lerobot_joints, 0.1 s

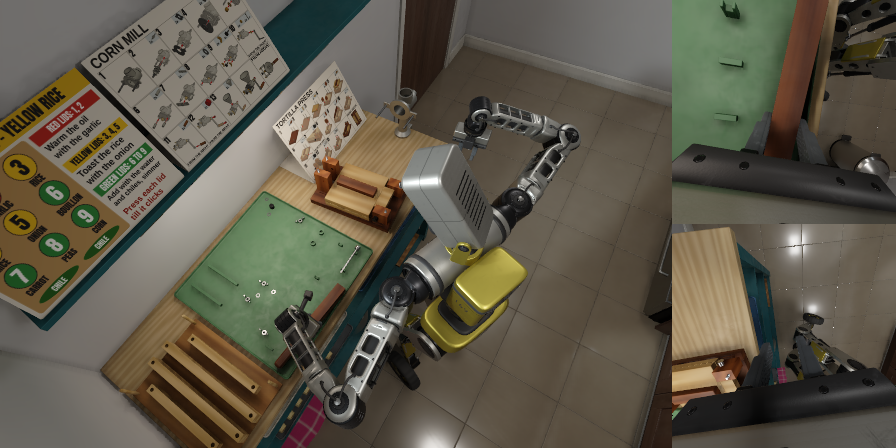R joints 102 81 -75 125 -73 110 -71, 310 -331 217, 0 1 -100, -89 -46 -1, 34. L joints 87 119 -104 122 -78 70 -77, 221 424 32, 9 -33 -94, -97 -26 0, 34. Torso joints 398. Base. Camera -167 470 1279, 44 -23 -87, -59 -80 -9
{"right_j1.pos": 101.9, "right_j2.pos": 81.3, "right_j3.pos": -75.4, "right_j4.pos": 124.7, "right_j5.pos": -72.7, "right_j6.pos": 110.0, "right_j7.pos": -70.9, "right_grip.pos": 31, "left_j1.pos": 87.2, "left_j2.pos": 118.6, "left_j3.pos": -103.8, "left_j4.pos": 122.0, "left_j5.pos": -77.9, "left_j6.pos": 70.0, "left_j7.pos": -76.8, "left_grip.pos": 31, "t1.pos": 398.2, "forward.pos": 0.0, "left.pos": 0.0, "turn_left.pos": 0.0}

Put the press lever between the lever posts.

{"right_j1.pos": 102.0, "right_j2.pos": 81.3, "right_j3.pos": -75.4, "right_j4.pos": 124.6, "right_j5.pos": -72.6, "right_j6.pos": 110.1, "right_j7.pos": -71.0, "right_grip.pos": 31, "left_j1.pos": 88.4, "left_j2.pos": 118.7, "left_j3.pos": -103.1, "left_j4.pos": 122.7, "left_j5.pos": -77.8, "left_j6.pos": 71.5, "left_j7.pos": -75.3, "left_grip.pos": 0, "t1.pos": 397.4, "forward.pos": 0.0, "left.pos": 0.0, "turn_left.pos": 0.0}
